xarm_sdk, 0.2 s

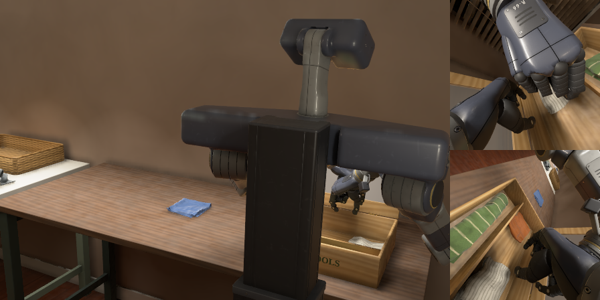R 513 9 980, 35 -6 -93, 2 100 -6, 28, tips 15 17 125, 15 77 126, 6 44 74, -10 40 66, -21 39 60. L 604 9 981, 18 -9 -98, 1 100 -8, 28, tips 15 -17 124, 15 -76 125, 6 -43 74, -10 -41 66, -21 -39 60. Base. Camera -928 -280 1538, 86 44 -25, 46 -89 2
right.set_servo_cartesian([512.9, 9.3, 979.8, -176.3, 20.7, -180.0])
right.set_gripper_position(246)
right.move_thumb(15.3, 17.3, 124.7)
right.move_index(15.1, 76.5, 125.7)
right.move_middle(6.5, 43.6, 73.9)
right.move_ring(-9.7, 40.1, 65.9)
right.move_little(-21.2, 39.2, 59.6)
left.set_servo_cartesian([604.3, 9.3, 981.2, -175.1, 10.1, -179.9])
left.set_gripper_position(247)
left.move_thumb(15.1, -16.9, 124.5)
left.move_index(14.8, -76.2, 125.4)
left.move_middle(6.5, -43.5, 73.9)
left.move_ring(-9.8, -40.8, 65.5)
left.move_little(-21.5, -39.4, 59.6)
base.move(0.0, 0.0, 0.0)

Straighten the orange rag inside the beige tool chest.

right.set_servo_cartesian([512.3, 34.2, 992.2, -178.5, 20.9, -179.8])
right.set_gripper_position(243)
right.move_thumb(15.4, 17.4, 124.8)
right.move_index(15.1, 76.6, 125.7)
right.move_middle(5.7, 43.8, 73.2)
right.move_ring(-9.8, 40.1, 66.0)
right.move_little(-21.0, 39.2, 59.7)
left.set_servo_cartesian([606.1, 34.4, 993.4, -177.2, 10.3, -179.8])
left.set_gripper_position(243)
left.move_thumb(15.2, -17.0, 124.5)
left.move_index(14.5, -76.2, 125.3)
left.move_middle(6.7, -43.7, 73.1)
left.move_little(-21.3, -39.5, 59.8)
base.move(-0.1, -0.1, 0.0)
